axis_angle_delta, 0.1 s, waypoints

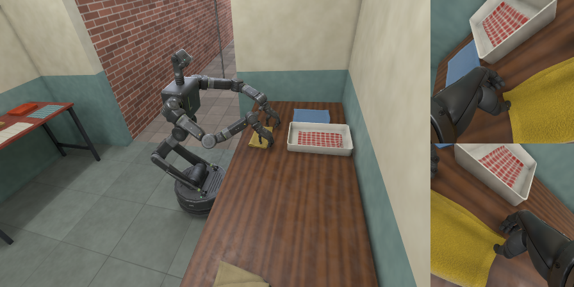R 625 -113 34, -12 5 -99, 99 1 -12, 37, tips 15 21 125, 21 73 126, 4 73 125, -12 73 122, -28 75 109. L 640 108 33, -12 -5 -99, -99 -1 12, 38, tips 15 -21 124, 21 -74 125, 4 -74 125, -12 -74 122, -27 -76 109. Base. Camera 829 -1388 986, -33 74 -58, 94 31 -13

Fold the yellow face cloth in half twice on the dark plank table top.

right position: 0.0 0.0 1.0; rotation: 0.54 -0.40 0.74 0.6; gripper: 4.2; thumb: 0.0 -0.3 0.0; index: 0.0 0.3 0.0; middle: 0.0 0.3 0.0; ring: 0.0 0.3 0.0; little: 0.0 0.3 0.0
left position: 0.0 0.0 1.0; rotation: -0.98 0.16 0.13 0.4; gripper: 4.4; thumb: 0.0 0.3 0.0; index: 0.0 -0.2 0.0; middle: 0.0 -0.2 0.0; ring: 0.0 -0.3 0.0; little: 0.0 -0.2 0.0
base: 0.1 0.0 0.0
